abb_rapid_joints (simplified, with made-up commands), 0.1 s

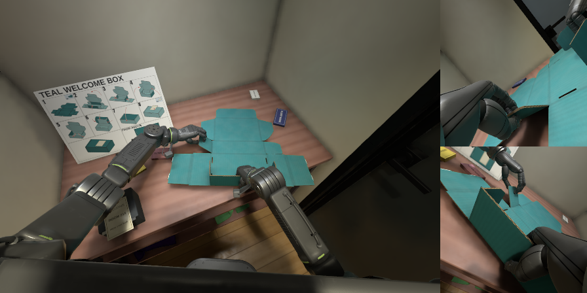R joints 0 13 -30 113 7 -72 20, 411 -56 873, -9 8 -99, 96 29 -6, 0, tips 13 36 103, 17 46 105, 2 43 105, -11 41 101, -24 42 92. L joints 36 20 -36 48 111 -51 -89, 597 106 873, 18 -48 -86, -43 75 -50, 1, tips 12 -38 99, 17 -48 103, 3 -54 103, -10 -57 103, -23 -56 92. Torso joints 844. Base. Head 3 54. Camera 126 4 1504, 58 3 -81, 5 -100 0
T_ROB_R: MoveAbsJ [-0.3,13.3,-30.1,113.2,6.5,-72.3,19.5], v10, fine, tool0;
T_ROB_R: g_MoveTo 0.0;
T_ROB_R: Set_thumb [13.5,36.0,102.9];
T_ROB_R: Set_index [17.0,46.2,104.8];
T_ROB_R: Set_middle [2.0,43.2,104.5];
T_ROB_R: Set_ring [-10.7,40.7,101.3];
T_ROB_R: Set_little [-23.6,42.0,91.7];
T_ROB_L: MoveAbsJ [36.0,20.5,-36.4,47.8,111.0,-50.8,-89.1], v10, fine, tool0;
T_ROB_L: g_MoveTo 0.8;
T_ROB_L: Set_thumb [12.2,-37.8,99.3];
T_ROB_L: Set_index [16.6,-48.4,102.5];
T_ROB_L: Set_middle [3.3,-54.0,103.3];
T_ROB_L: Set_ring [-10.4,-56.7,102.5];
T_ROB_L: Set_little [-22.7,-56.0,92.1];
Set_torso [844.4];
Set_base [0.0,0.0,0.0];
Set_head [2.9,54.4];

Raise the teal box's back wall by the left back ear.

T_ROB_R: MoveAbsJ [-0.7,13.2,-30.3,111.0,6.1,-70.0,19.4], v100, fine, tool0;
T_ROB_R: Set_thumb [17.5,72.0,78.0];
T_ROB_R: Set_index [15.9,22.2,90.7];
T_ROB_R: Set_middle [4.0,31.5,97.7];
T_ROB_R: Set_ring [-9.8,37.5,100.1];
T_ROB_L: MoveAbsJ [37.2,20.8,-38.6,49.8,108.0,-51.0,-90.1], v100, fine, tool0;
T_ROB_L: g_MoveTo 0.0;
T_ROB_L: Set_thumb [17.2,-58.8,86.3];
T_ROB_L: Set_index [16.6,-36.4,97.5];
T_ROB_L: Set_middle [4.3,-47.0,100.3];
T_ROB_L: Set_ring [-10.4,-48.7,99.5];
T_ROB_L: Set_little [-22.6,-55.8,92.1];
